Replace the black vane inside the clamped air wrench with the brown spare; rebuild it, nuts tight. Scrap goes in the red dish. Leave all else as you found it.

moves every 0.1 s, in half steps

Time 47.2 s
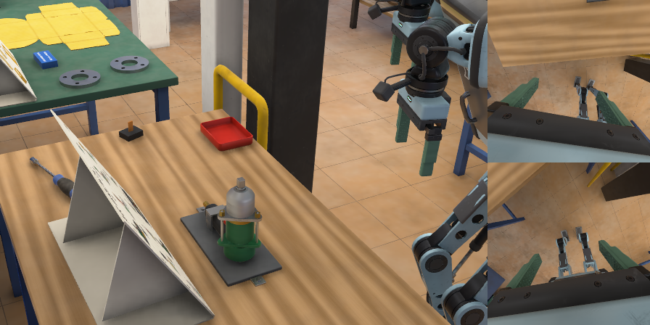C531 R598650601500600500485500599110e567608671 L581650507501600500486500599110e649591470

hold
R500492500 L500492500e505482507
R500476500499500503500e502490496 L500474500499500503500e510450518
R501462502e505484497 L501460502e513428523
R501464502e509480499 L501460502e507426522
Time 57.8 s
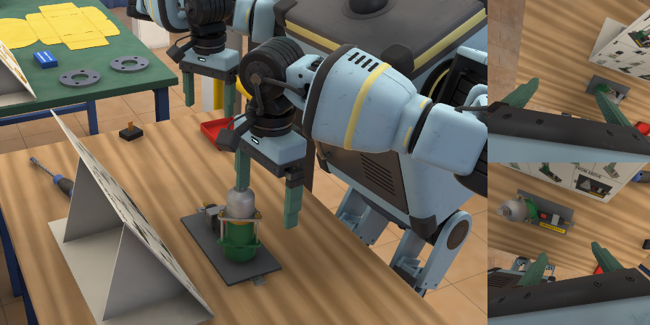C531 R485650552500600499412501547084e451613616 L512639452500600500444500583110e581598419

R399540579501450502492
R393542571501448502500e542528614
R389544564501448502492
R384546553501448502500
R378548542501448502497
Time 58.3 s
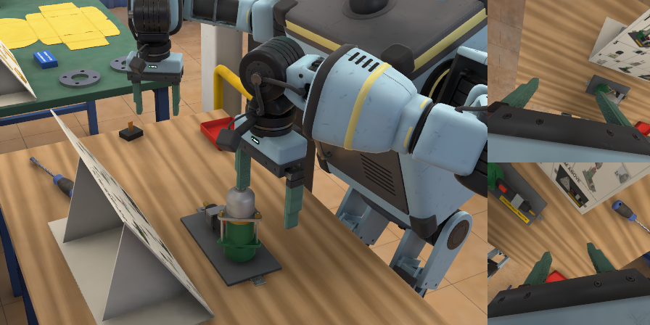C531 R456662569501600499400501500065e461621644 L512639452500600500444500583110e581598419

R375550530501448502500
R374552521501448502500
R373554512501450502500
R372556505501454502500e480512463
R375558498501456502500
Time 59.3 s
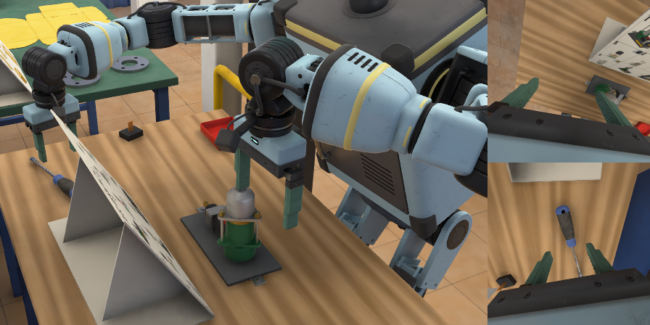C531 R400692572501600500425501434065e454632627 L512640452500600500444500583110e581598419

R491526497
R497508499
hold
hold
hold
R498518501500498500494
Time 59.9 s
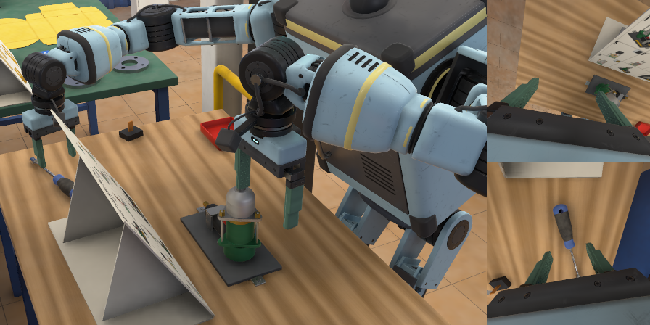C531 R399694572500600500425500433065e454633626 L512639452500600500444500583110e581598419

R495538503500498500490
R495558503
R497564502498498501500
R498556501e500516493
R498540501
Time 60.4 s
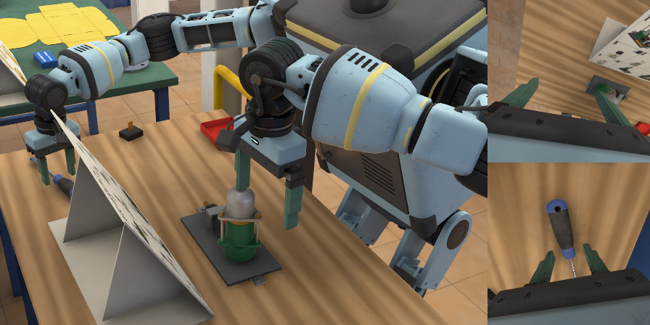C531 R398708573500600500427500432055e455638624 L512640452500600500444500583110e581598419

R500520500
hold
hold
R500500500500500500460
R500500500500500500460
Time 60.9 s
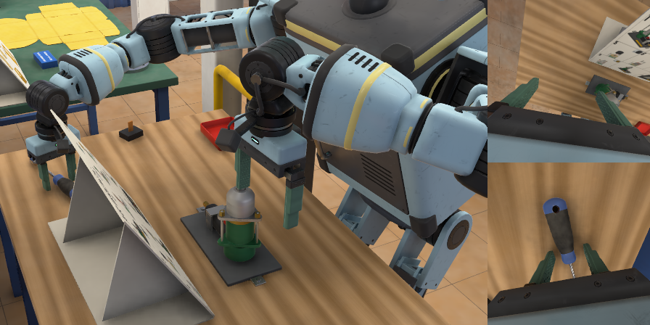C531 R398711573500600500427500432050e455639624 L512639452500600500444500583110e581598419

R500500500500500500460
R500500500500500500465
hold
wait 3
R500488500
R500474500
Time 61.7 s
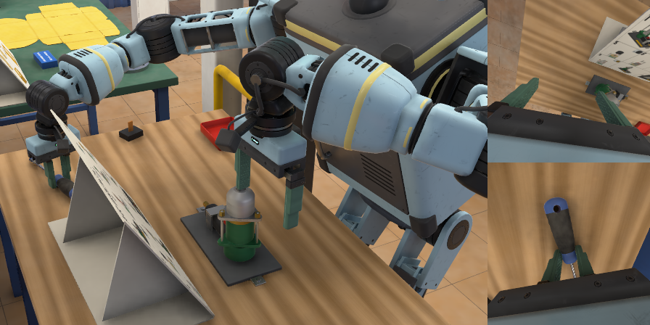C531 R398710573500600500427500432027e455639624 L512640452500600500444500583110e581598419

R500458500
R500450500
R500454500
R498466501
R500482500
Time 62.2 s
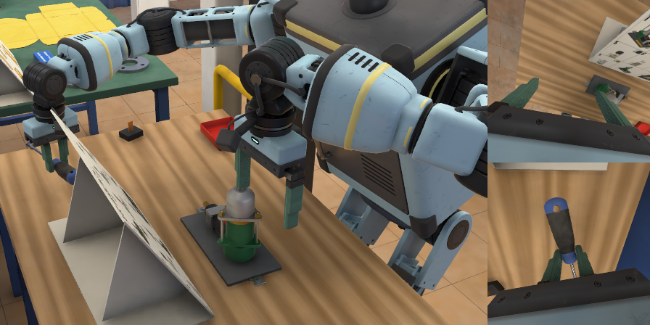C531 R398700573500600500427499432027e454635626 L512639452500600500444500583110e581598419

hold
hold
hold
B496501497
B484505488
B469511477
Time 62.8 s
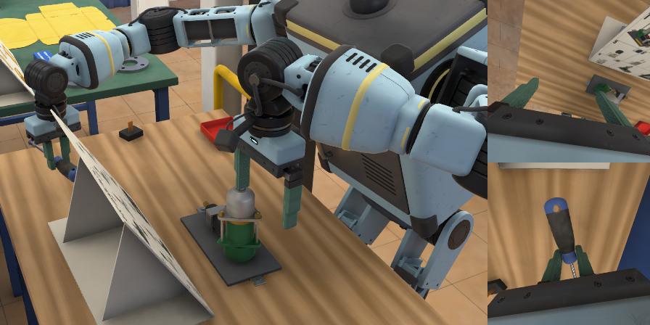C531 R400699576500600500426500433027e458635629 L512640453500600500446500584110e581598420

R508492504 B458516469
B454518466
B458516469
B469511477
B485505488
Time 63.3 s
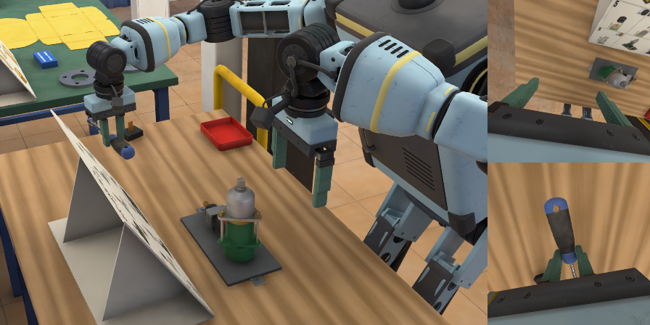C531 R428698601499600499419499442027e490635647 L526639466500600500455500589110e589598425

hold
hold
hold
hold
hold
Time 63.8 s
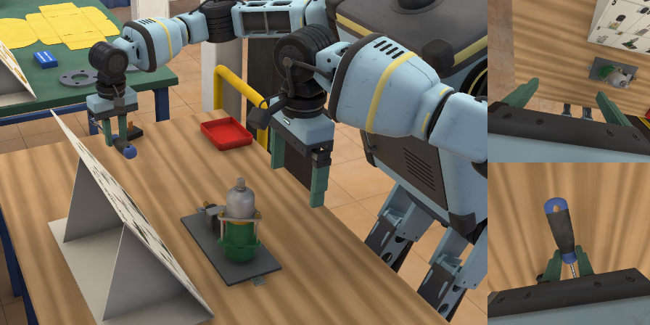C531 R427699601500600500418500442027e490635647 L525640466500600500456500590110e589598425

hold
hold
hold
hold
R507480493497500499500
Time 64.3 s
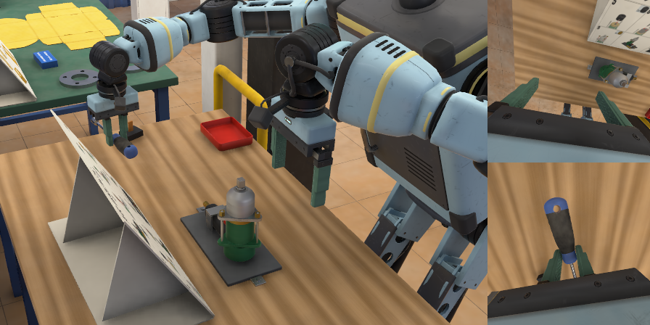C531 R428699602500600500418500442027e491635647 L525640466500600500456500590110e589598425

R515460483496502498500
R531438464492502496500
R550424446488502493500
R565416429484504491500
R575412418480504489500
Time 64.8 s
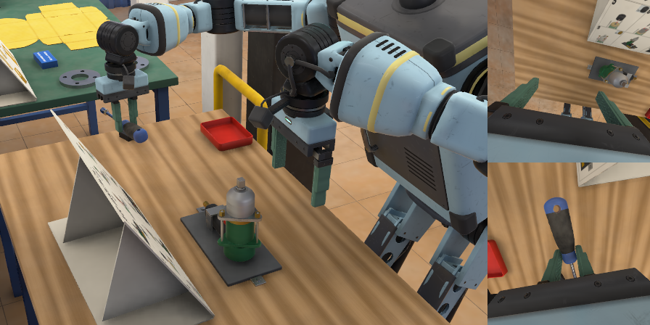C531 R438682590504599491417498444027e491630650 L525639466500600500456500590110e589598425

R578414413477504487500e498480501
R580416411475506485500e495478496 L498498501500500500496
R581418409475506485500 L497484507504500502500
R582418408475506485500 L494466516511500505483
R584418406475504485500 L485442532520500511500
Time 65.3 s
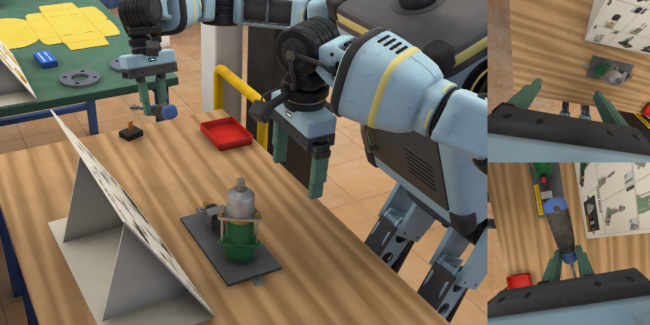C531 R460659566514594469414496449027e490626648 L525636468498600504456496590092e589597425

R585420405474504484500 L476426553530500516477
R584420406474506484500e486486469 L466412571542500522500e495486506
R584420406475506485500e485482464 L461402585551500525482e493492505
R584420404478504486500e483484454 L457400593555500528500e487498506
R584424406478502486500e482486445 L456408595552500527500e481504508
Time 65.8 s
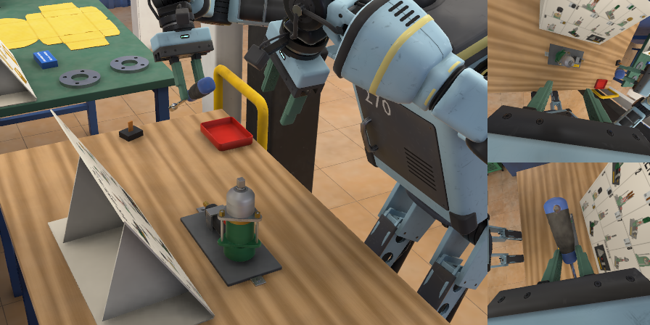C531 R483638541524582449411497454027e486622639 L516612488479588542461453579060e587595427

R577430414482502488500e483484444 L459424589545500523500e475506510
R567438425486502490500e487482446 L464446578534500518500e472506512
R551452443488502493500e492482457 L472478558520500511500
R535470462492502496500 L482506537509500506500
R516486482 L491514518504500502500
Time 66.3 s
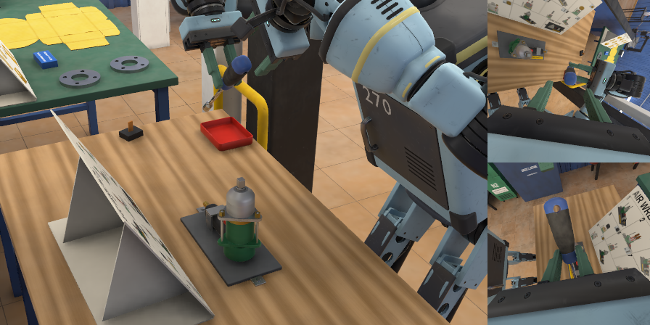C531 R498624524529574439410499456027e483618626 L508601505469572562468430564060e580596430

R505494494 L497504507
hold
hold
hold
L494512509
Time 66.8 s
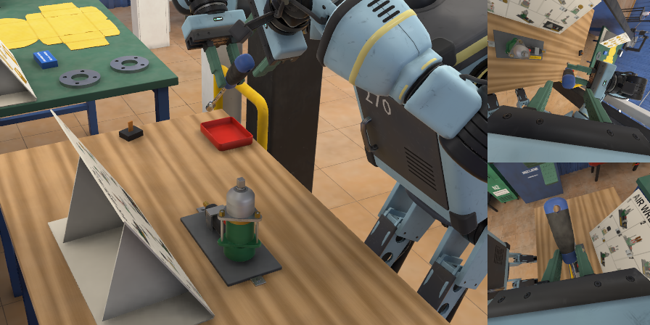C531 R499623523529573439410499456027e483618625 L507602507468571563469429563060e580596430

L487524521497500499500
L484538533496500498500
L481544540497500499500
L479548541497500499500
L480544538
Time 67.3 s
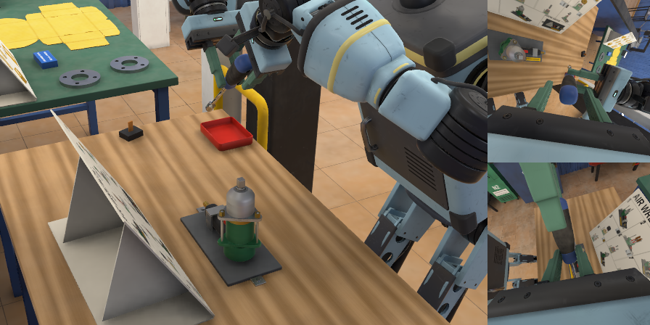C531 R499623523529573439410499456027e483618625 L502613517469573561468431566060e574599434

L484534530
L489524520e490502507
L494512509
L499504503
hold
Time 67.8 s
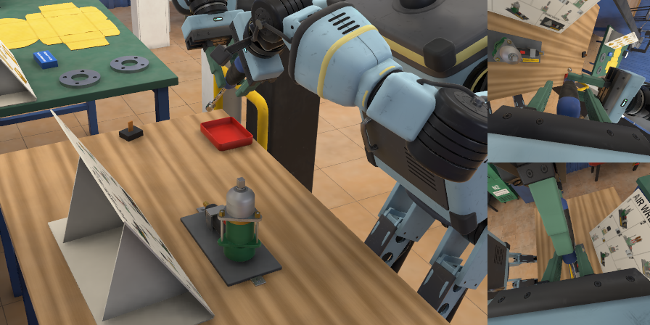C531 R499623523529573439410499456027e483618625 L500617520469573561468431565060e571600436

L500500500500500500460
L500500500500500500460
L500500500500500500460
L502500499500500500463
hold
L500500500
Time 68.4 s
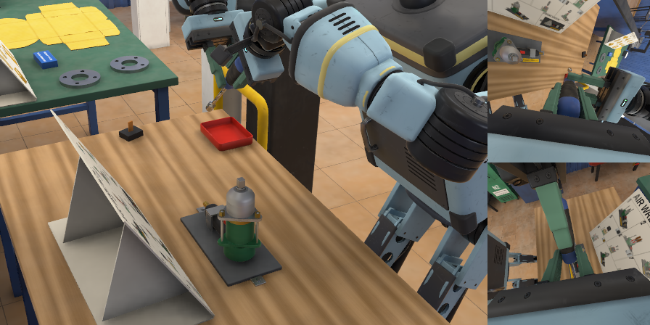C531 R499623523529573439410499456027e483618625 L500617520469573561468431565029e571600435

hold
hold
R501500502500500500529
hold
R500500500
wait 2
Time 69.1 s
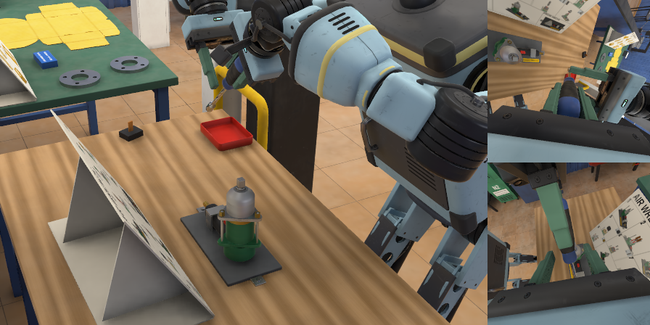C531 R499623523529573439410499456056e483618625 L500617520469573561468432566029e571600436

hold
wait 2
R493486512 L502492499492514510500
R488470525 L503484498481532522500
R483458536 L507478493469552533500
R481458542502502499496 L511476488459568543500
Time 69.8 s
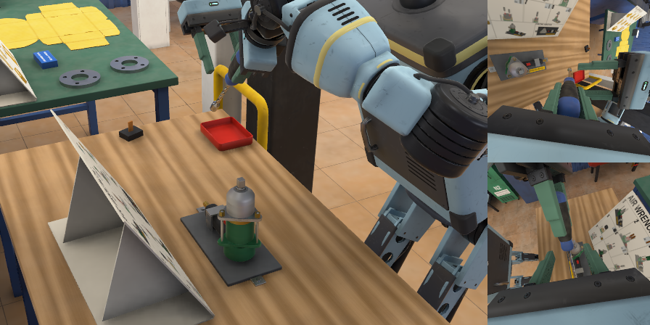C531 R497616528529573439410499456056e483616628 L501614519472577557503441581029e569599437

R474486554513514494500 L514478485455580548500e492484513
R471522564527528486488 L518482483455586548500
R465556577543550478500 L518486480457590547500
R462580586555568474492e517490554 L518490480456594545500
R463592584559578479500e516490545 L520498479458596541500
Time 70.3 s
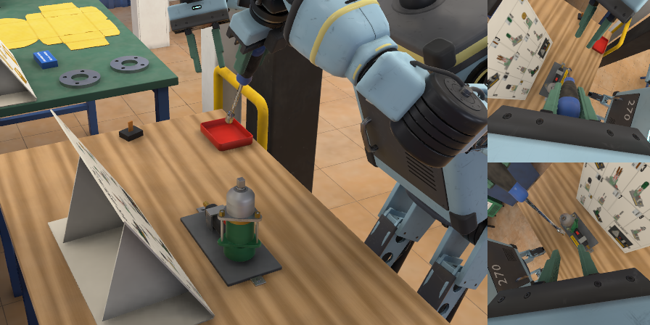C531 R488628548520588457403524502035e487614640 L506610514478588543582493556029e566597440

R465592580558584485495e514494534 L520502479460598537500
R465592577554588490500 L520508479462600533500
R467594576551590497500 L516514482463600530500e492506506
R471594571544584501500 L515520483463602528500e492506506
R474586561535570505500 L514518485465604524500e488510508
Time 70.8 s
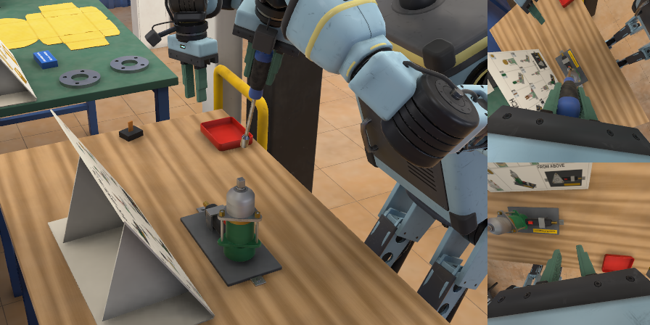C531 R479654568504600491439510578030e490615647 L511613508486595528590524463029e564598442

R482570544524550507500 L514520488469608521500e487512509
R490550524515530507500 L510526490471608518500e483516511
R494524509505514504500 L508526490472606512500e485516510
L508526490474604508500e492496510
R500500500500500500500 L507528493476604507500e496492508
